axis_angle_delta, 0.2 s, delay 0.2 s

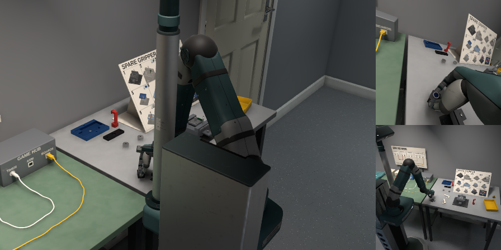R 197 465 25, -22 20 -95, 66 75 0, 9, tips 15 29 124, 15 64 126, 7 44 68. Base. Camera -895 -460 1017, 72 49 -49, 59 -81 6

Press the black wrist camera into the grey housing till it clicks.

position: 0.0 -0.1 -0.1; rotation: 0.47 0.46 -0.76 4.8; gripper: 0.0; thumb: 0.0 0.9 -0.2; index: 0.1 -0.8 -0.2; middle: 0.0 0.0 -0.3
